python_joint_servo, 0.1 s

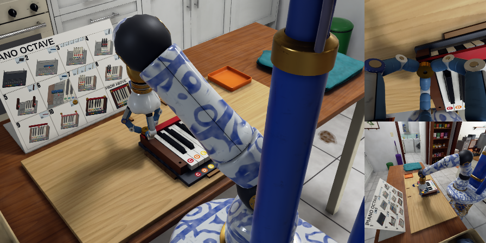R joints -33 41 -53 104 39 56 99, 516 -42 69, 0 1 -100, -72 -70 -1, 20, tips 0 -19 131, 16 9 132, -15 8 132. Torso joints 478. Base. Camera -242 447 765, 62 -51 -59, -65 -76 -2
arm.servo_j([-0.578, 0.711, -0.920, 1.807, 0.687, 0.980, 1.737])
arm.gripper.move(0.020)
arm.move_thumb(0.000, -0.019, 0.131)
arm.move_index(0.016, 0.009, 0.132)
arm.move_middle(-0.015, 0.008, 0.132)
torso.move(0.478)
base.move(0.000, 0.000, 0.000)

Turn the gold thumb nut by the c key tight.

arm.servo_j([-0.647, 0.776, -1.032, 1.805, 0.778, 1.035, 2.182])
arm.gripper.move(0.006)
arm.move_thumb(0.000, -0.016, 0.130)
arm.move_index(0.011, 0.006, 0.130)
arm.move_middle(-0.011, 0.005, 0.130)
